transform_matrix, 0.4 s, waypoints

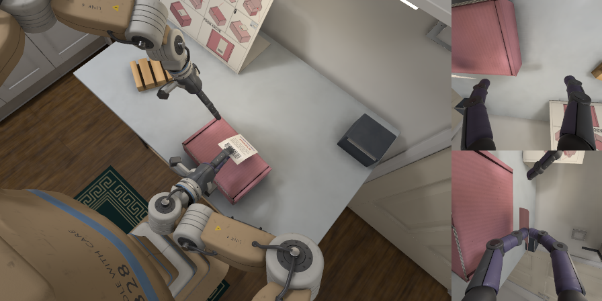R 420 12 1001, 91 5 -42, 42 -4 90, 0, tips 0 -4 145, 0 8 146. L 498 187 968, 18 -23 -96, 14 97 -20, 126, tips 0 75 146, 0 -74 147. Base. Camera 228 -120 1670, 27 20 -94, 68 -73 4
right matrix: -0.030 0.424 0.905 0.420 0.998 -0.038 0.051 0.012 0.056 0.905 -0.422 1.001; gripper: 0.000; thumb: 0.000 -0.004 0.145; index: 0.000 0.008 0.146
left matrix: -0.972 0.143 0.185 0.498 0.099 0.968 -0.229 0.187 -0.212 -0.204 -0.956 0.968; gripper: 0.126; thumb: 0.000 0.075 0.146; index: 0.000 -0.074 0.147
base: 0.000 0.000 0.000

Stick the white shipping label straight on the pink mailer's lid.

right matrix: -0.020 0.457 0.889 0.418 0.998 -0.046 0.046 0.012 0.062 0.888 -0.455 0.986; thumb: 0.000 0.003 0.142; index: 0.000 -0.006 0.139
left matrix: -0.972 0.143 0.185 0.499 0.099 0.968 -0.229 0.187 -0.212 -0.204 -0.956 0.968; index: 0.000 -0.074 0.146
